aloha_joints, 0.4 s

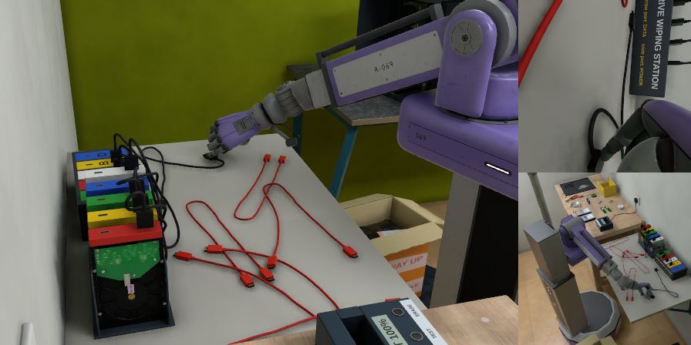R joints 85 63 45 69 -42 -157, 219 -584 17, 9 -73 -68, 99 14 -2, 10, tips 15 28 122, 15 69 123, 6 36 87, -8 31 79, -18 33 71. Torso joints 705. Base. Camera 911 569 604, -52 -74 -43, -82 57 2
[1.477, 1.096, 0.045, 1.206, -0.726, -2.732, 0.11, 0.015, 0.028, 0.122, 0.015, 0.069, 0.123, 0.006, 0.036, 0.087, -0.008, 0.031, 0.079, -0.018, 0.033, 0.071, 0.705, 0.000, 0.000, 0.000]

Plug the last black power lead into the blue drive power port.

[1.473, 1.089, 0.050, 1.186, -0.716, -2.728, 0.12, 0.015, 0.027, 0.122, 0.016, 0.070, 0.123, 0.006, 0.036, 0.087, -0.008, 0.031, 0.078, -0.018, 0.033, 0.071, 0.704, 0.000, 0.000, 0.000]
